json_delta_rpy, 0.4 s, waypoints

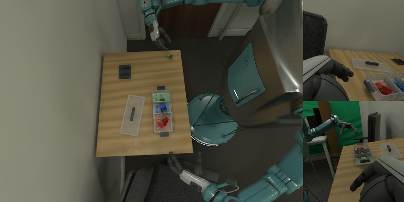R 419 -265 89, -72 26 -64, 32 95 1, 22, tips 15 21 124, 15 73 125, 6 44 74. L 378 289 92, 1 -82 -58, -100 -1 0, 96, tips 15 12 123, 21 -106 124, 4 -106 125. Base. Camera 508 278 737, 1 -33 -94, -100 2 -1

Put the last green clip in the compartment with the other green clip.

{"right": {"position": {"x": 8.5, "y": -0.5, "z": -41.6}, "rotation": {"roll": 0.5, "pitch": 0.1, "yaw": 0.0}, "thumb": {"thumb_x": 0.2, "thumb_y": -0.1, "thumb_z": 0.0}, "index": {"index_x": -0.1, "index_y": 0.0, "index_z": 0.0}, "middle": {"middle_x": 0.0, "middle_y": 0.1, "middle_z": 0.2}}, "left": {"position": {"x": 0.0, "y": 0.3, "z": 0.0}}, "base": {"forward": -0.3, "left": 0.2, "turn_left": 0.0}}
